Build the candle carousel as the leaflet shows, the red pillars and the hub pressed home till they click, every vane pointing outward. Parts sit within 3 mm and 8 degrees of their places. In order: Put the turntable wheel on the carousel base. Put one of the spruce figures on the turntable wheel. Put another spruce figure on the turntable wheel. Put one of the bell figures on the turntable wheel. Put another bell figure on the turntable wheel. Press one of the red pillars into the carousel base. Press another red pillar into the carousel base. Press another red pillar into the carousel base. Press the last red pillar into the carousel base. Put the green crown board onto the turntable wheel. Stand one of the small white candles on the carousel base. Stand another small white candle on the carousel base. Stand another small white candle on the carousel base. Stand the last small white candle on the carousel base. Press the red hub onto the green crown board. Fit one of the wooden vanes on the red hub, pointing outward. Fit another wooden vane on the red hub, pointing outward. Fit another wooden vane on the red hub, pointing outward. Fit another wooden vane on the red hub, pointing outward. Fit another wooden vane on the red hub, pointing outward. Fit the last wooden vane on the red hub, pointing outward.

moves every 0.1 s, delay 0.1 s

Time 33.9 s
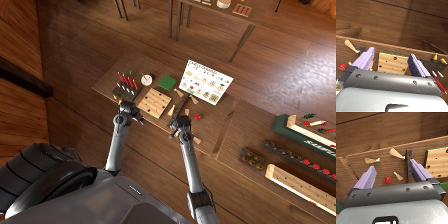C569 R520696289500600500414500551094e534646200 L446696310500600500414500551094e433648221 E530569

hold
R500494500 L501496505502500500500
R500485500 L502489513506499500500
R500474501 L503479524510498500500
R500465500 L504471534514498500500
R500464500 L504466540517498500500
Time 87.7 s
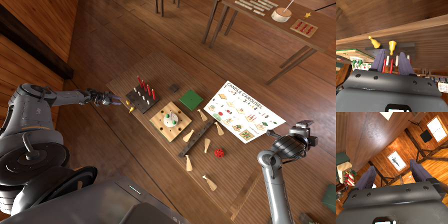C569 R666629272590531532486452587094e598624173 L402709355562577516475500597040e376592297 E530569

hold
hold
L505506502
L511512504
L516517505
L517519506
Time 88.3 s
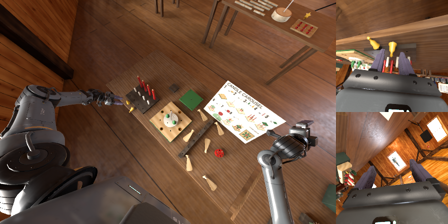C569 R666629272590531532486452587094e598624173 L407713357562577516475500597040e380597298 E530569

L515519504
L513516503
L508511502
L504506502
L501502501
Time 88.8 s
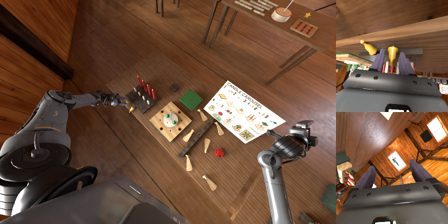C569 R666629272590531532486452587094e598624173 L412721358562577516475500597040e386605298 E530569

hold
hold
hold
hold
L500500500500500500474
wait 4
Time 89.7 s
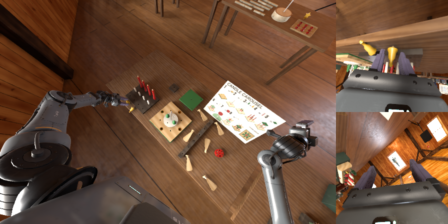C569 R666629272590531532486452587094e598624173 L413721358562577516475500597026e386605299 E530569

hold
hold
hold
L500500500500500500494
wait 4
Le494500495
hold
Le495503495
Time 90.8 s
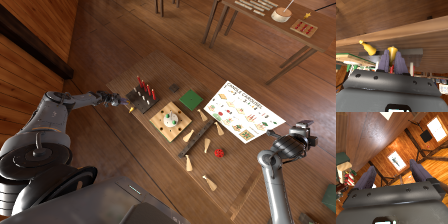C569 R666629272590531532486452587094e598624173 L413721358562577516475500597019e385605297 E530569

hold
Le497504495
hold
Le500506496
hold
